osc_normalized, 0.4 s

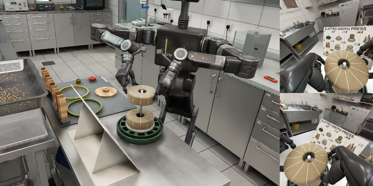R 485 -88 231, 5 41 -91, 99 -14 -1, 38, tips 10 13 124, 12 86 125, 6 45 62, -10 43 56, -22 42 51. L 479 44 231, 9 -40 -91, -97 -23 0, 38, tips 9 -13 124, 12 -85 125, 6 -46 62, -10 -42 56, -22 -42 51. Base. Camera 1427 405 741, -81 -38 -45, -45 89 5

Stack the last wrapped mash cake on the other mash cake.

[-0.002, 0.004, -0.409, 0.000, 0.000, 0.000, 0.52, 0.000, 0.000, 0.000, 0.000, 0.000, 0.000, 0.000, 0.000, 0.000, 0.000, 0.000, 0.000, 0.000, 0.000, 0.000, -0.004, -0.003, -0.413, 0.000, 0.000, 0.000, 0.53, 0.000, 0.000, 0.000, 0.000, 0.000, 0.000, 0.000, 0.000, 0.000, 0.000, 0.000, 0.000, 0.000, 0.000, 0.000, 0.000, 0.000, 0.000]
